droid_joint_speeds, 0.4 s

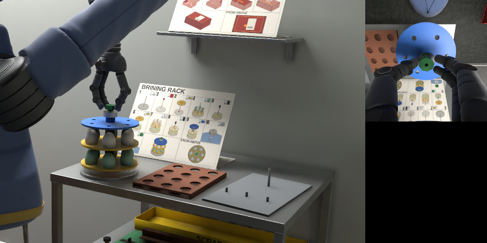R joints 127 1 -100 108 -68 31 87, 545 228 1044, 1 2 -100, -40 91 1, 38, tips 0 -31 177, 15 29 178, -15 30 178. Torso joints 563. Base. Camera -305 -1405 1358, 56 80 -20, 82 -57 4

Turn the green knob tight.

[0.14, -0.03, -0.17, 0.00, 0.24, 0.12, -1.77, 0.75, 0.000, 0.000, 0.000, 0.000, 0.000, 0.000, 0.000, 0.000, 0.000, 0.000, 0.000, 0.000, 0.000]
